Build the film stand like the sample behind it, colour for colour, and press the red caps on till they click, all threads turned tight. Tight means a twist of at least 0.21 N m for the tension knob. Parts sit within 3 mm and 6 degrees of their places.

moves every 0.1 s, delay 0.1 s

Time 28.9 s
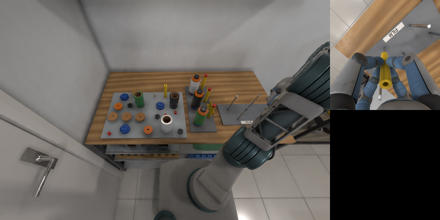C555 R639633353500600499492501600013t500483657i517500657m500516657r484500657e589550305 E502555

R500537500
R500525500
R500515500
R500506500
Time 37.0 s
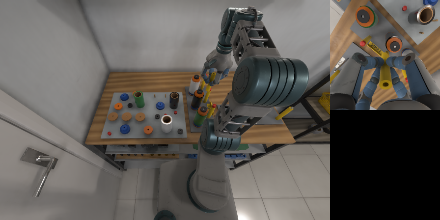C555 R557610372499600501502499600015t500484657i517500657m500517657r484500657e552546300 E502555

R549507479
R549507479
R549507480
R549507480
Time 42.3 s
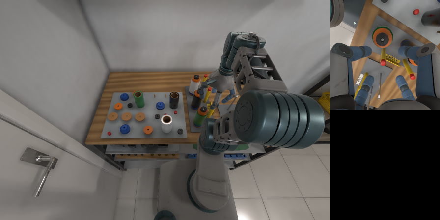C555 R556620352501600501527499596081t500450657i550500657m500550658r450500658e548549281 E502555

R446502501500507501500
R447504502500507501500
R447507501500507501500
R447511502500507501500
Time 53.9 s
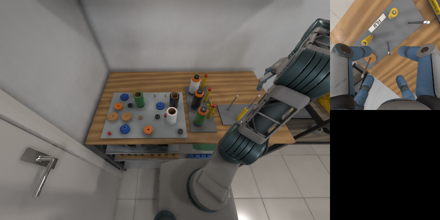C555 R629618369500600500493500600081t500450658i550500657m500550658r450500657e586551313 E502555

R443502497500496500500e469491480
R443501496499496501500
R444502496499496501500
R443502497499495501500
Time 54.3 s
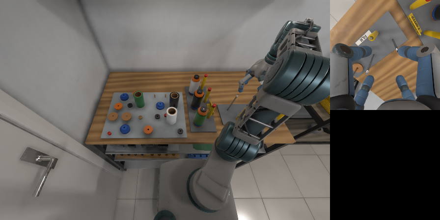C555 R605618367501600500487500599081t500450658i550500657m500550658r450500657e571547305 E502555

R443502497500495501500
R444502497500496501500
R444502497500496501500
R443502496499495501500
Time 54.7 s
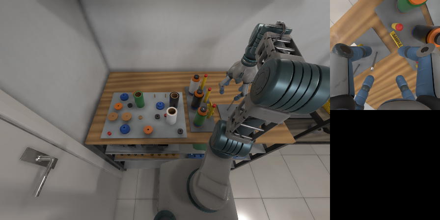C555 R584619365501600501481499598081t500450658i550500657m500550658r450500657e561546297 E502555

R447502496499496501500
R467501498
R489500500500499500500
hold
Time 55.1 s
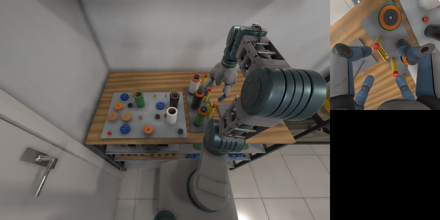C555 R564620364500600500476500597081t500450658i550500657m500550658r450500657e555546293 E502555

R501500500
hold
R488500499500499501500
R466501498500497501500
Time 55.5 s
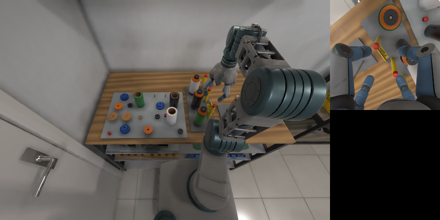C555 R563620364500600500476500597081t500450658i550500657m500550658r450500657e554546293 E502555

R449502497500496500500
R443503497500496500500
R443505496500496500500
R444508496500495500500
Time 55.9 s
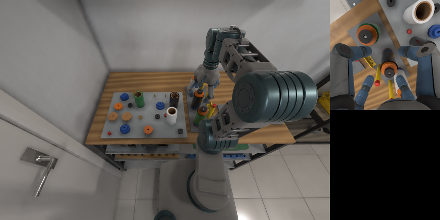C555 R543621362500600500471500596081t500450658i550500657m500550658r450500657e550547291 E502555

R444509496500495500500
R445510497500496501500
R445511497500496501500
R445511497500495501500
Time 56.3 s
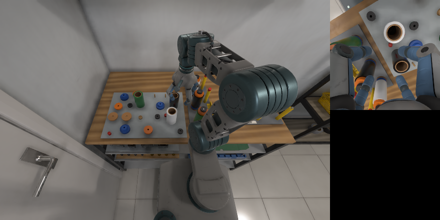C555 R519625361501600500465500594081t500450658i550500657m500550658r450500657e543547293 E502555

R444511496500495501500
R445510496500496501500
R445511496500496500500
R445511497500496500500
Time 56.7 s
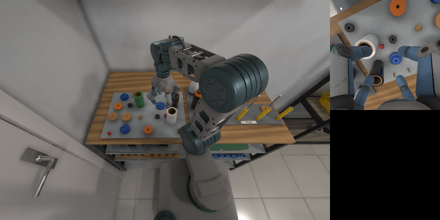C555 R496630359500600500459500591081t500450658i550500657m500550658r450500657e534546299 E502555

R445511497500496501500
R445511497500495501500
R445512496500495501500
R445514496501496501500
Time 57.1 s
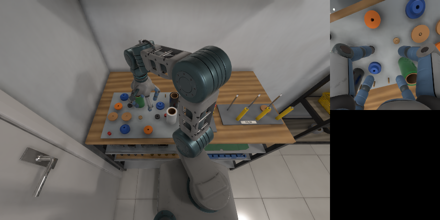C555 R475634357501600499454501589081t500450658i550500657m500550658r450500657e520547306 E502555

R446515497501496501500
R447517497500496501500
R448519497500496501500
R448520497501496501500
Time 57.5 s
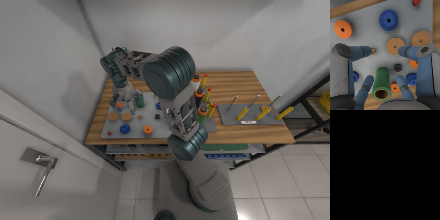C555 R449642355500600499448501585081t500450658i550500657m500550658r450500657e503550312 E502555

R450519497501496501500
R453518497500496501500
R461515498500497501500
R471511499501498500500
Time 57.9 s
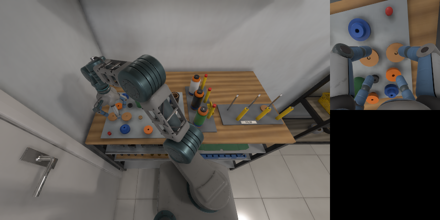C555 R429650354500600499443501582081t500450658i550500657m500550658r450500657e486558316 E502555

R483506500
R493502500500499501500
hold
hold
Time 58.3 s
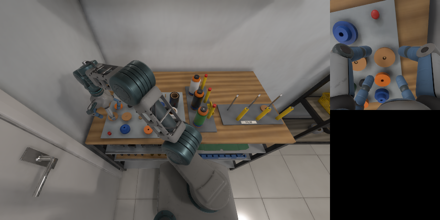C555 R422652353500600500442500581081t500450658i550500657m500550658r450500657e479563316 E502555

hold
R500511500t500505500i495500500m500495500r505500500
R501522500
R501525500t500505500i495500500m500495500r505500500
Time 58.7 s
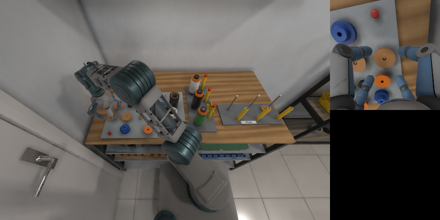C555 R422655353500600500442500581077t500452658i548500657m500548658r452500657e479563317 E502555

R500520500t500506500i495500500m500495500r505500500
R500514500t500506500i495500500m500495500r505500500
R500510500t500506500i495500500m500495500r505500500
R501505500t500506500i495500500m500495500r505500500
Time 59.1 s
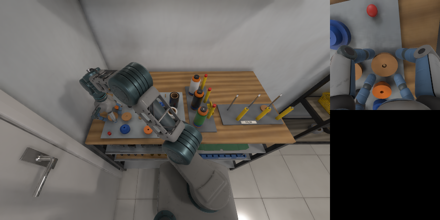C555 R422662353500600500442500581066t500458658i543500658m500543658r457500658e477566318 E502555

R501502500t500506500i495500500m500495500r505500500
Rt500506500i495500500m500495500r505500500
Rt500500499i495500500m500495500r505500500
Rt500500499i500500499m500499500r505500500
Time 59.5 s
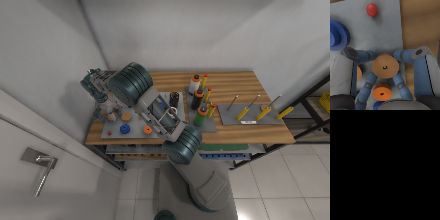C555 R422664353500600500442500581055t500464658i538500658m500538658r463500658e477566319 E502555

Rt500505499i495500499m500495499r504500499
Rt500510498i489500497m500490497r509500497
R500496500t500514496i483500494m500484494r515500494
R500489500m500483494
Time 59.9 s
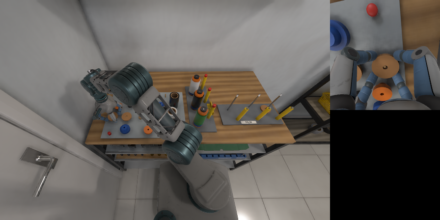C555 R422664353500600500442500581054t500465658i537500658m500537658r464500658e477566319 E502555

R504479501
R511468501500501500500
R524466502500503500500
R539471502500504500500
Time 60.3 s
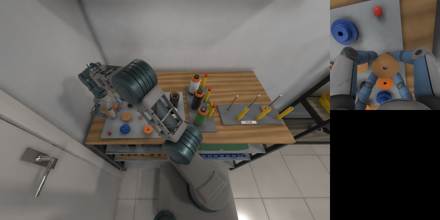C555 R425653354500600500442500582053t500465658i536500657m500536657r465500657e480562317 E502555

R550478504500505499500
R554482504500505499500
R555484503499505499500
R556484503499505500500
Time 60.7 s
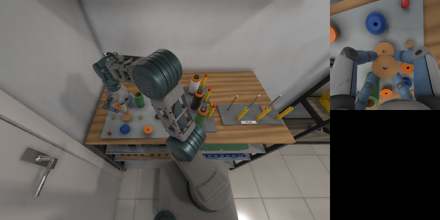C555 R446644355500600501448499586053t500465658i536500657m500536657r465500657e496553314 E502555

R556484504500506500500
R556485504500506499500
R556486504499505499500
R556487504499505499500
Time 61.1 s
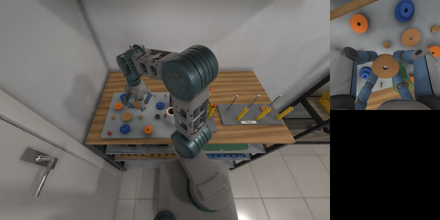C555 R466639357499600501455499589053t500465658i536500657m500536657r465500657e514547309 E502555

R556487504499505499500
R556487504500506499500
R556487504500506499500
R556487504499506499500
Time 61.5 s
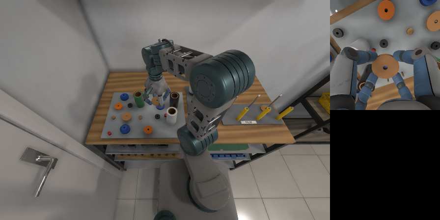C555 R490633359499600501462499592053t500465658i536500657m500536657r465500657e530546302 E502555

R555487504499505500500
R555488504500505500500
R556487504500505499500
R556487504500506499500
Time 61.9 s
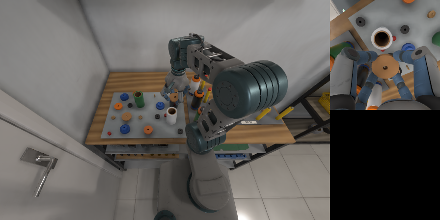C555 R516627361499600500470499595053t500465658i536500657m500536657r465500657e540546295 E502555

R555487504500506499500
R556488504500505499500
R556490504500505499500
R557494504499506500500
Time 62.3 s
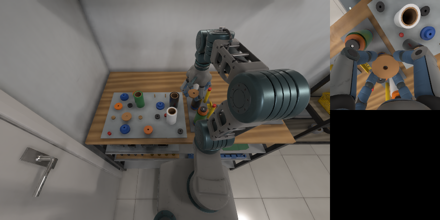C555 R537622363500600501477499597053t500465658i536500657m500536657r465500657e547547292 E502555

R557497504499506500500
R557499504500506499500
R556499504501506499500
R557500504500506499500
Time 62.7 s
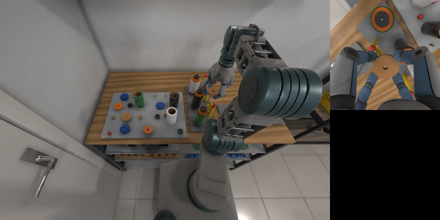C555 R564620365499600500486500599053t500465658i536500657m500536657r465500657e553546294 E502555

R557500504500505499500
R557500505500505499500
R557500504500506500500
R557500504500506500500
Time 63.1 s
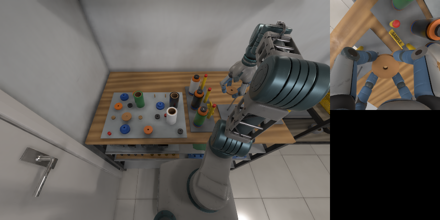C555 R588620367500600500494500600053t500465658i536500657m500536657r465500657e561546300 E502555

R557501504501506499500
R557501504501506499500t500511496i485499495m501484494r514499495
R554503504500505499500i485499495m501484494r514499495
R549508503500505499500i485499495m501484494r514499495
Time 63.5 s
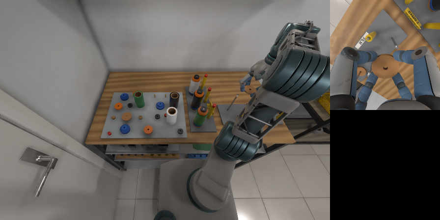C555 R610620368499600500501500600052t500465658i536500657m500536657r465500657e573547307 E502555

R539512503501504499500i485499495m501484494r514499495
R528513502501503499500i485499495m501484494r514499495
R516511501i485499495m501484494r514499495
R507505501i485499495m501484495r514499495
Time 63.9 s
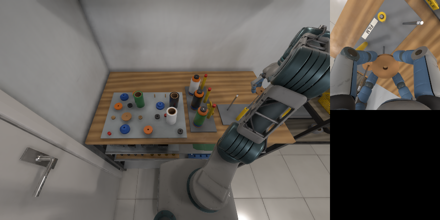C555 R628625370500600500507500600053t500465657i536500657m500536657r465500657e583550313 E502555

R501501500i485499495m502484495r514499495
Ri485499495m502484495r514499495
Ri485499495m502484494r514499495
Ri485499495m502484494r514499495
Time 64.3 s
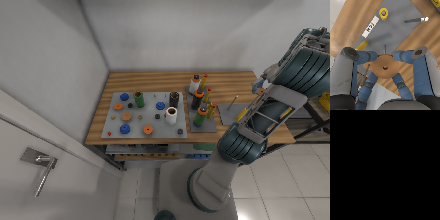C555 R629626370500600500507500600053t500465657i536500657m500537657r465500657e584551314 E502555

Ri485499495m502484494r514499495
R500501500i485499495m502484495r514499495
R499503500t500511497i485499495m502484495r514499495
R499507499i485499495m502484495r514499495
R500511499i485499495m502484494r514499495
